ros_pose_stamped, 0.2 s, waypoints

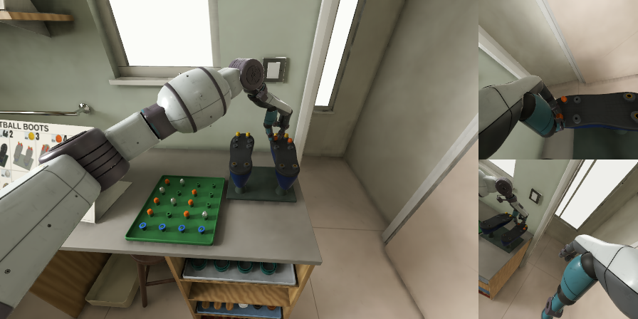R 469 -433 469, 0 0 -100, 100 0 0, 119, tips 21 -14 152, 30 130 154, 6 130 155. L 861 -97 178, 1 -1 -100, -48 88 -1, 1, tips 21 -43 153, 24 -73 155, 9 -56 79. Base. Head 3 36. Camera 244 5 513, 81 4 -59, 5 -100 0
right_pose: {position: {x: 0.4688, y: -0.4328, z: 0.4694}, orientation: {x: 0.707, y: 0.707, z: 0.000, w: 0.002}}
right_gripper: {position: 0.1190}
right_thumb: {thumb_x: 0.0213, thumb_y: -0.0136, thumb_z: 0.1519}
right_index: {index_x: 0.0299, index_y: 0.1296, index_z: 0.1536}
right_middle: {middle_x: 0.0057, middle_y: 0.1303, middle_z: 0.1545}
left_pose: {position: {x: 0.8614, y: -0.0973, z: 0.1778}, orientation: {x: -0.246, y: 0.969, z: -0.007, w: 0.001}}
left_gripper: {position: 0.0012}
left_thumb: {thumb_x: 0.0212, thumb_y: -0.0427, thumb_z: 0.1531}
left_index: {index_x: 0.0243, index_y: -0.0727, index_z: 0.1550}
left_middle: {middle_x: 0.0088, middle_y: -0.0559, middle_z: 0.0790}
base: {forward: 0.0000, left: 0.0000, turn_left: 0.000}
head: {pan: 0.053, tilt: 0.628}

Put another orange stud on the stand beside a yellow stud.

right_pose: {position: {x: 0.4688, y: -0.4329, z: 0.4693}, orientation: {x: 0.707, y: 0.707, z: 0.000, w: 0.000}}
right_thumb: {thumb_x: 0.0212, thumb_y: -0.0135, thumb_z: 0.1519}
right_index: {index_x: 0.0300, index_y: 0.1295, index_z: 0.1536}
left_pose: {position: {x: 0.8623, y: -0.0963, z: 0.1713}, orientation: {x: -0.247, y: 0.969, z: -0.006, w: -0.001}}
left_gripper: {position: 0.0000}
left_thumb: {thumb_x: 0.0246, thumb_y: -0.0597, thumb_z: 0.1480}
left_index: {index_x: 0.0265, index_y: -0.0568, index_z: 0.1494}
left_middle: {middle_x: 0.0086, middle_y: -0.0551, middle_z: 0.0795}
base: {forward: 0.0001, left: -0.0004, turn_left: 0.000}
head: {pan: 0.057, tilt: 0.628}
